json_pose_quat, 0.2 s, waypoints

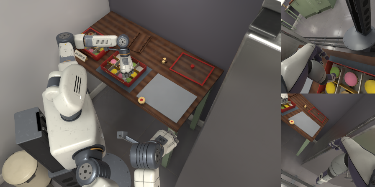R 320 -230 401, 0 0 -100, 82 57 0, 96, tips 15 -12 123, 21 106 124, 4 106 125, -13 107 122, -28 104 102. L 357 377 80, 3 3 -100, 22 98 4, 30, tips 15 -16 124, 15 -77 125, 6 -43 70, -10 -41 61, -22 -41 55. Base. Camera 167 -507 1238, 17 52 -83, 94 -33 -1
{"right": {"position": [0.320, -0.230, 0.401], "rotation": [0.001, 0.462, 0.887, 0.000], "gripper": 0.096, "thumb": [0.015, -0.012, 0.123], "index": [0.021, 0.106, 0.124], "middle": [0.004, 0.106, 0.125], "ring": [-0.013, 0.107, 0.122], "little": [-0.028, 0.104, 0.102]}, "left": {"position": [0.357, 0.377, 0.080], "rotation": [0.014, 0.108, 0.994, 0.019], "gripper": 0.030, "thumb": [0.015, -0.016, 0.124], "index": [0.015, -0.077, 0.125], "middle": [0.006, -0.043, 0.070], "ring": [-0.010, -0.041, 0.061], "little": [-0.022, -0.041, 0.055]}, "base": [0.000, 0.000, 0.000]}

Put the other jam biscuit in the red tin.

{"left": {"position": [0.371, 0.329, 0.080], "rotation": [0.026, 0.108, 0.993, 0.028], "index": [0.015, -0.078, 0.126], "middle": [0.006, -0.044, 0.073], "ring": [-0.010, -0.041, 0.063], "little": [-0.021, -0.039, 0.058]}}
